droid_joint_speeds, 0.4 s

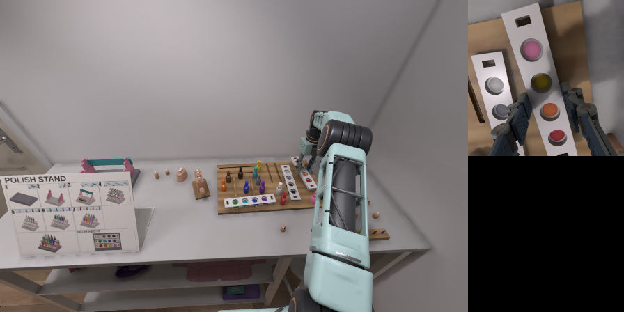R joints 23 66 6 49 -6 65 -25, 661 -238 59, 0 0 -100, 11 -99 0, 43. Torso joints 417. Base. Head -2 40. Camera 5 131 713, 76 -3 -65, -3 -100 0

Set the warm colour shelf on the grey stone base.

[-0.33, -0.19, -0.09, 0.11, 0.12, 0.08, 0.78, 0.76, 0.000, 0.000, 0.000, 0.000, 0.00, 0.00]
